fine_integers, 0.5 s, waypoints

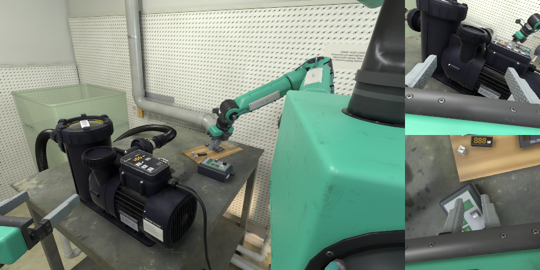R 373 -547 119, 31 -18 -94, -59 -80 -4, 28. L 580 65 240, 14 -99 -7, -98 -15 10, 110. Base. Camera 197 288 534, 25 -89 -39, -96 -29 5
37256,-54650,11945,28629,-9538,5403,2771,57966,6483,24024,14124,-11073,12077,11000,0,0,0

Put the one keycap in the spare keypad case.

45299,-58692,9732,24795,-16024,3889,2771,57901,6519,24051,14101,-11074,12094,11000,-11,-5,-1
